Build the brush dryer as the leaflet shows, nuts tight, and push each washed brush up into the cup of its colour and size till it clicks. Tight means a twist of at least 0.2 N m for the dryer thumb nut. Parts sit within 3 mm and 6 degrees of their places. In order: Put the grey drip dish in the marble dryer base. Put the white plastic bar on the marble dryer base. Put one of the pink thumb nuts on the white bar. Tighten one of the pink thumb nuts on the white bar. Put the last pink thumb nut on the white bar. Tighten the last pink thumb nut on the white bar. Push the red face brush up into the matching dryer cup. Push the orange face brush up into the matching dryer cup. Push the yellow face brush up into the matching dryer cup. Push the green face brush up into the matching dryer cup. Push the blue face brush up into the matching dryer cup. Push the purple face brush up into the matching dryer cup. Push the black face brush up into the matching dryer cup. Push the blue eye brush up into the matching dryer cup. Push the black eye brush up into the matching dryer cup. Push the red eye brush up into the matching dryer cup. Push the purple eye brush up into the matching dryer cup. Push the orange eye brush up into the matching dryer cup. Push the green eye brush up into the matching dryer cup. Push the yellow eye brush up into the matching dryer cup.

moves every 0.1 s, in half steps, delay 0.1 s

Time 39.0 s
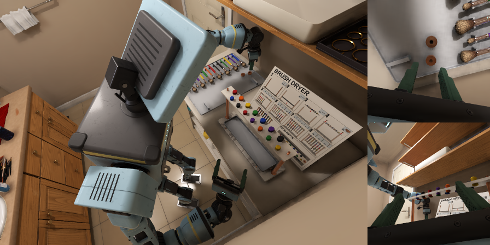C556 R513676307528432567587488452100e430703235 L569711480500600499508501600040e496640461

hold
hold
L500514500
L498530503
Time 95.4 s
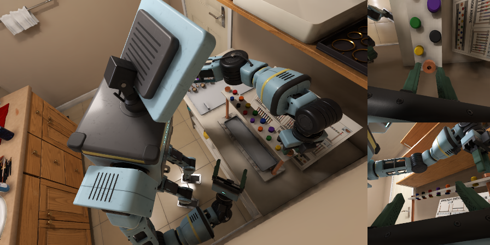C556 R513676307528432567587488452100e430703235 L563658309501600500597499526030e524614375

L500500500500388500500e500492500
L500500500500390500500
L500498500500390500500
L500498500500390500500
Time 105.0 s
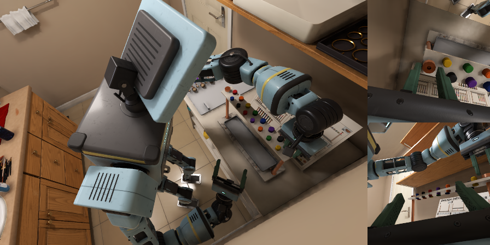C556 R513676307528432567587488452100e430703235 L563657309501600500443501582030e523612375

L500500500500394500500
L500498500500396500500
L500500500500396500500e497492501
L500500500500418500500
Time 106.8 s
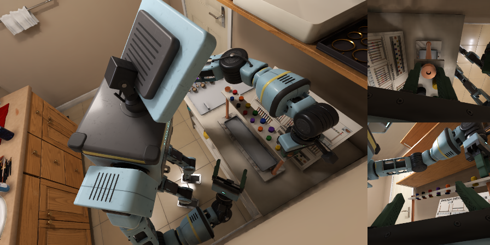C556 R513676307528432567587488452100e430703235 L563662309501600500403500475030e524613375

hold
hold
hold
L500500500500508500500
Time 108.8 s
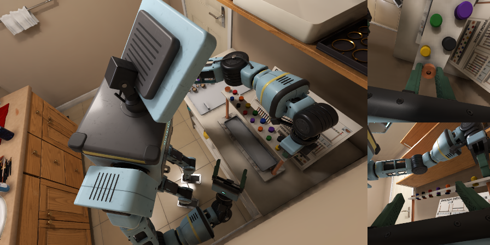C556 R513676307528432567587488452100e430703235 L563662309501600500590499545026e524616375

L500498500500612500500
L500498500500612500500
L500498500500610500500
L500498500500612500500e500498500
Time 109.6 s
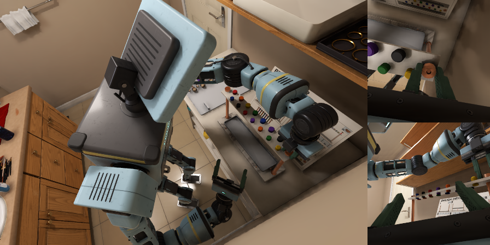C556 R513676307528432567587488452100e430703235 L563662309501600500536499407025e525617375

L501498498500612500500
L501496498500610500500e499498497
L501496498500612500500
L501496498500604500500
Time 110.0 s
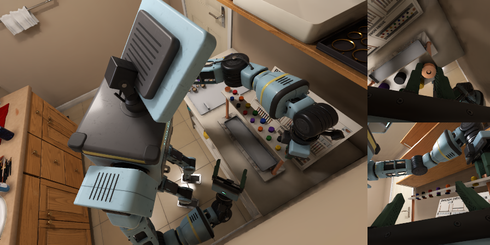C556 R513676307528432567587488452100e430703235 L563662309501600500455500411025e525618375

L501496498500566500500
hold
hold
hold
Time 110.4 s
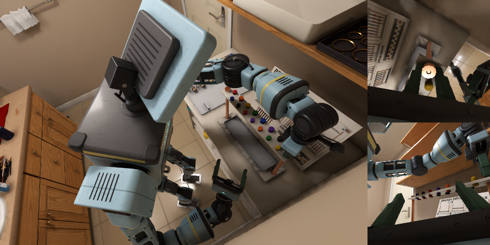C556 R513676307528432567587488452100e430703235 L563662310500600500424500435025e525618375

L501496498500500500515
L501496498500500500505
hold
hold
L500494500500490500500
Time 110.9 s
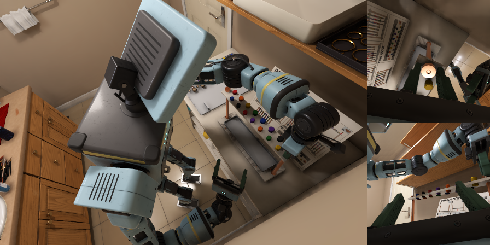C556 R513676307528432567587488452100e430703235 L564662309500600500424500435030e524618375

L500478500500474500500
L500472500500450500500e496478500
L500484500500420500500e497484501
L500496500500400500500e499494502
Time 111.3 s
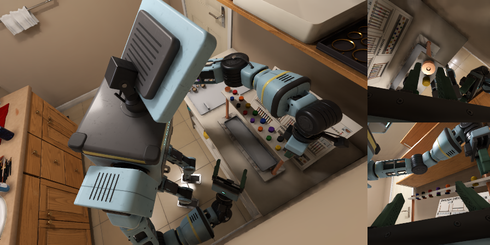C556 R513676307528432567587488452100e430703235 L564658309500600500438500421030e524616374

L500500500500394500500
L500500500500396500500
L499500502500394500500
L500500500500394500500e498494503
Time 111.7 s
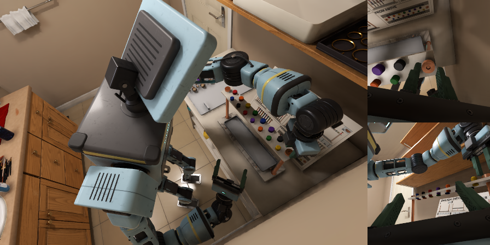C556 R513676307528432567587488452100e430703235 L564658309500600499510499400030e524615375

L500500500500394500500
L500498500500396500500
L500500500500394500500
L500500500500394500500e498494499
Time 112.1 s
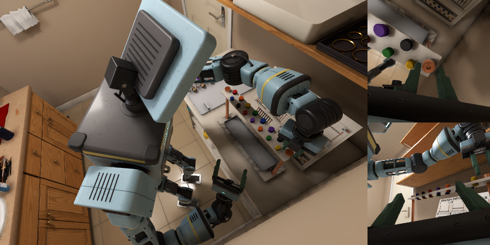C556 R513676307528432567587488452100e430703235 L564658309501600499577499437030e524614375

L498500499502394501500
L500500500500394500500
L500502500500394500500e501496503
L502500501500396500500
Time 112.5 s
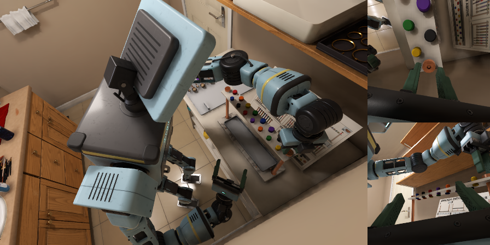C556 R513676307528432567587488452100e430703235 L563658309501600500599499511030e524614375

L500498500500394500500
L498498499500394500500e497494501
L500500500500396500500
L500500500500394500500
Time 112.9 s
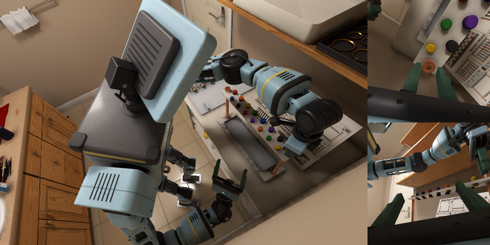C556 R513676307528432567587488452100e430703235 L563658309501600500562500578030e524613375

L500502500500394500500e499496502
L500500500500396500500
L500498500500396500500
L500498500498394499500e499492502
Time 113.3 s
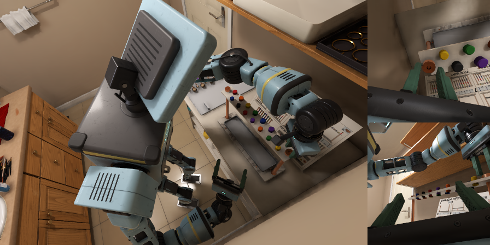C556 R513676307528432567587488452100e430703235 L564658309501600500488500599030e523612375

L500500500498394499500
L500500500500394500500
L500504500499394502500e500496500
L500500500500394500500
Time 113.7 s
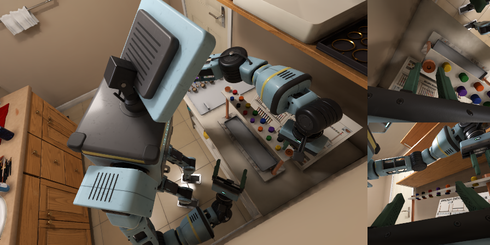C556 R513676307528432567587488452100e430703235 L563658309501600500421501561030e523611375

L499498502500394500500
L498500499500418500500
L500500500500460500500
hold
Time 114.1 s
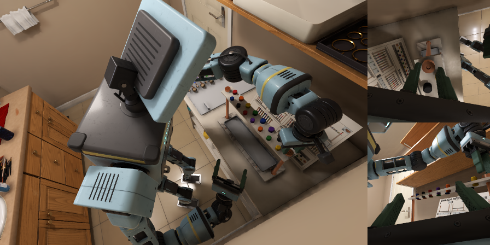C556 R513676307528432567587488452100e430703235 L563658309501600499400501493030e523610375

hold
hold
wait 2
L500502500
hold
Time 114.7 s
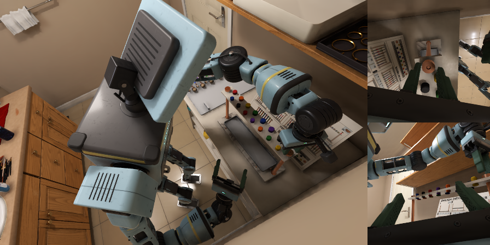C556 R513676307528432567587488452100e430703235 L563658309501600499401500489030e523610375

hold
hold
L500512500500492500500
L500524500500484500500
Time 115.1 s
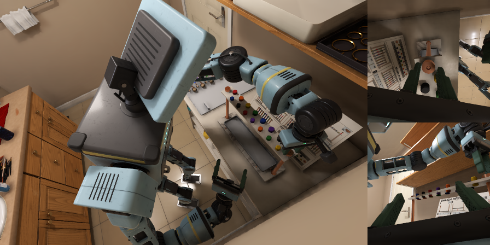C556 R513676307528432567587488452100e430703235 L563658309501600499401501488030e523610375

L500524500500480500500e502504501
L502514501500482500500
L500504500500488500500
hold
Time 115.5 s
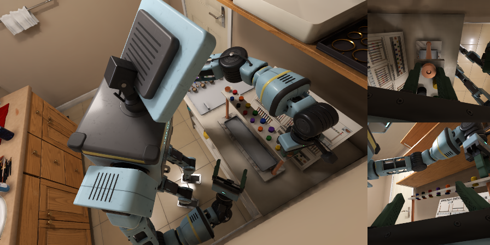C556 R513676307528432567587488452100e430703235 L563662309500600500403500475030e523611375

hold
L501500498500502500470
hold
L500500500500500500500
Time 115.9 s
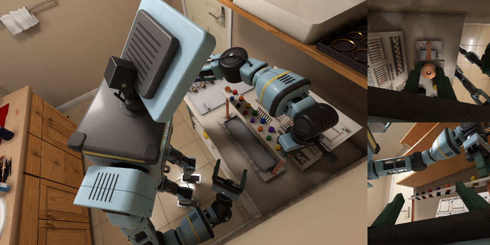C556 R513676307528432567587488452100e430703235 L564662309500600500403500475026e523612375

hold
L500500500500506500500
L500500500500546500500
L500500500500588500500
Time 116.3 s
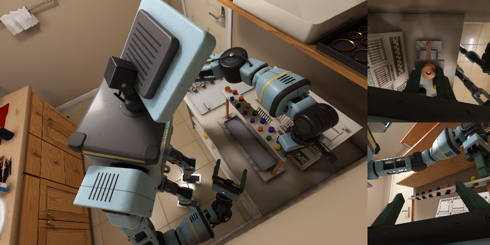C556 R513676307528432567587488452100e430703235 L563662309500600500402500480026e523612375

L500500500500608500500e501502503
L500500500500610500500
L500500500500612500500
L500500500500610500500
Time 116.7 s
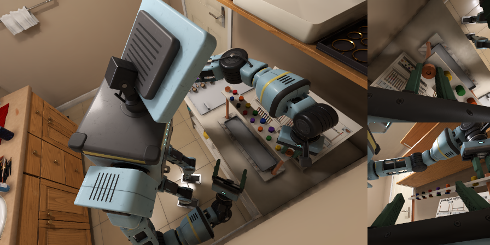C556 R513676307528432567587488452100e430703235 L563663309501600500417501556026e524613375

L500500500500610500500e500502500
L500500500500612500500
L500500500500612500500
L500498500500610500500e500502500
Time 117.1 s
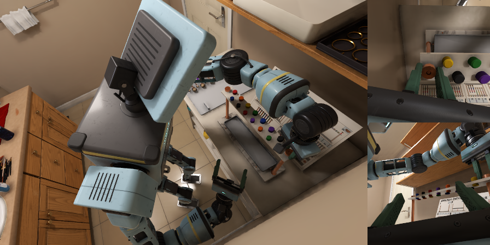C556 R513676307528432567587488452100e430703235 L563663309501600500486500599026e524614375

L501498498500612500500
L501498498500612500500
L501498498500612500500e501502498
L501498498500612500500
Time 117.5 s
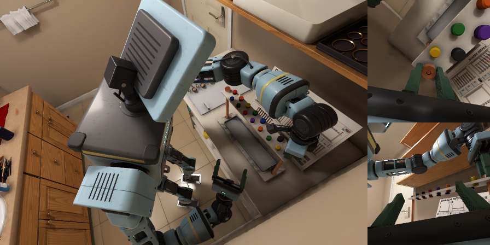C556 R513676307528432567587488452100e430703235 L563663309501600500563500577026e524615376

L501498498500612500500
L501498498500612500500e498500499
L501498498500612500500
L501498498500612500500
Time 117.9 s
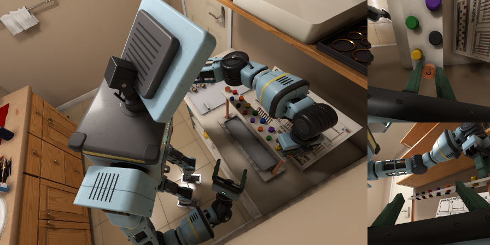C556 R513676307528432567587488452100e430703235 L563663310501600500600499505026e524616376

L501498498500612500500e501500498
L501498498500610500500
L501498498500610500500
L501498498500612500500
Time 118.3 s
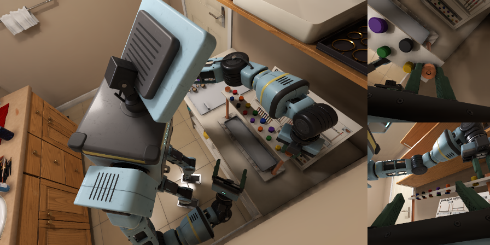C556 R513676307528432567587488452100e430703235 L564663309501600500571499429026e524617376

L500498500500612500500e500498500
L500498500500610500500
L500498500500612500500
L500498500500612500500e499498497
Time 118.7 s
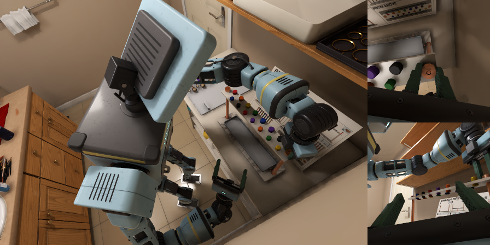C556 R513676307528432567587488452100e430703235 L564663309501600499495500400026e525617376

L500498500500612500500
L500498500500602500500
L500498500500564500500
L500498500500524500500
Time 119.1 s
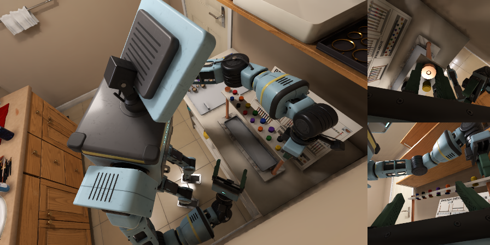C556 R513676307528432567587488452100e430703235 L564663309501600499427500431026e524618375

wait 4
L500496500
hold
hold
L500496500500500500514
L500496500500500500504
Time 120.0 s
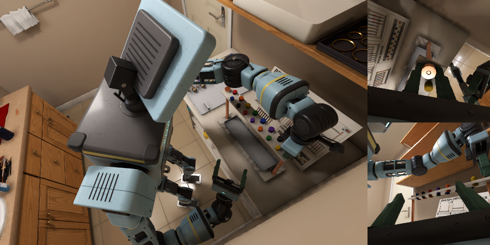C556 R513676307528432567587488452100e430703235 L564663309501600499424500435026e525618375

hold
hold
L500492500500490500500
L500476500500476500500
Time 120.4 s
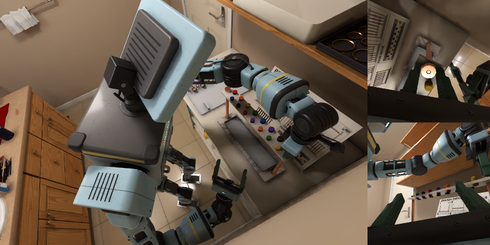C556 R513676307528432567587488452100e430703235 L564662309501600499424500435030e524618375

L500472500500450500500
L500486500500418500500e498484499
L500496500500398500500
L500500500502392501500
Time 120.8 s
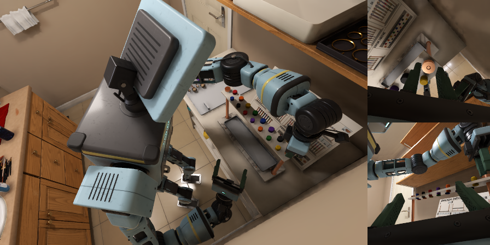C556 R513676307528432567587488452100e430703235 L564658309501600499454500411030e524615375

L500500500500390500500
L498500499500390500500e499494502
L499500502500392500500
L500500500500392500500
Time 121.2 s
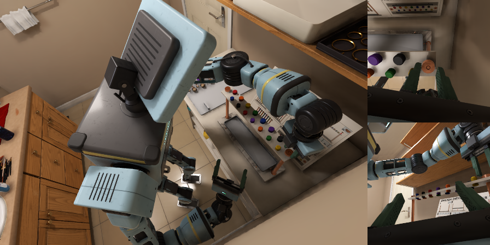C556 R513676307528432567587488452100e430703235 L564658309501600499533499405030e524615375

L500500500500392500500
L500500500500390500500e498492499
L500500500500390500500
L500498500500390500500
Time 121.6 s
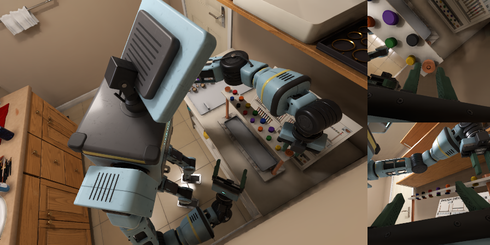C556 R513676307528432567587488452100e430703235 L563658309501600500591499459030e524614375

L500502500499390502500
L500500500500392500500e500492500
L500500500500392500500
L500498500500392500500
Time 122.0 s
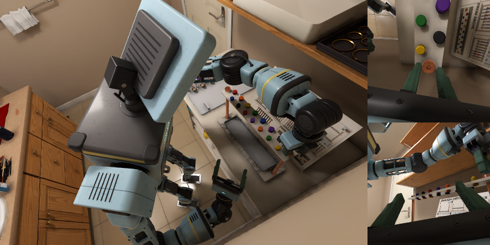C556 R513676307528432567587488452100e430703235 L564658309501600500592500538030e524613375

L500498500500392500500e498494499
L500500500500390500500
L500500500500390500500
L500502500500390500500e498496503
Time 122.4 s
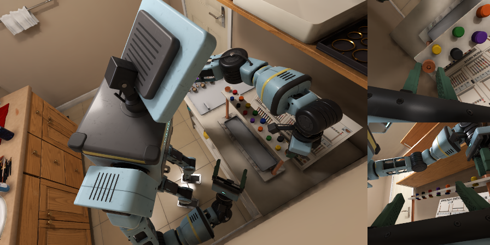C556 R513676307528432567587488452100e430703235 L564658309501600500535500594030e523612375

L500500500500390500500
L500498500500392500500
L500500500500392500500e497492501
L500502500500390500500
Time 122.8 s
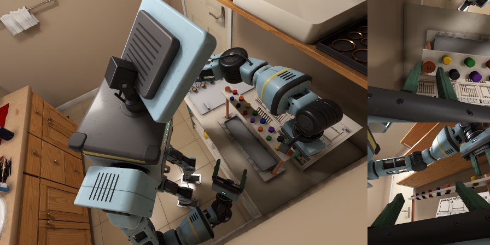C556 R513676307528432567587488452100e430703235 L564658309501600500456500590030e523611375

L500500500500392500500
L500500500500392500500e497492501
L500500500500416500500
L500498500498458499500
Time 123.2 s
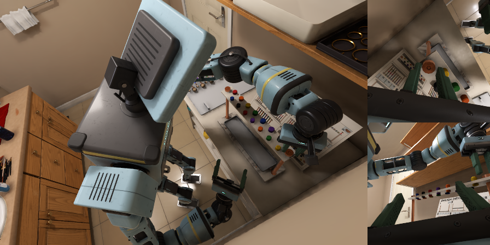C556 R513676307528432567587488452100e430703235 L564658309500600500405500530030e523610374

L500500500500488500500
hold
hold
L500514500500494500500
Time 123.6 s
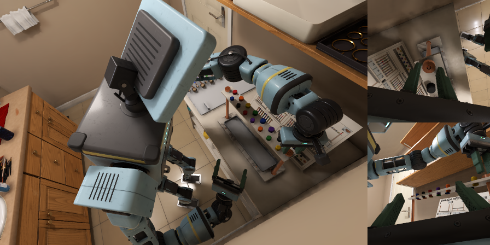C556 R513676307528432567587488452100e430703235 L564658309500600500401500511030e523609374

L500524500500484500500
L500524500500480500500
L500514500500482500500
L500508500500490500500
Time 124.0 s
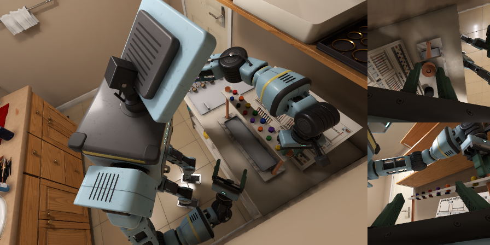C556 R513676307528432567587488452100e430703235 L564662309500600500400500502030e523611375

L500502500
hold
L500500500500500500470
hold
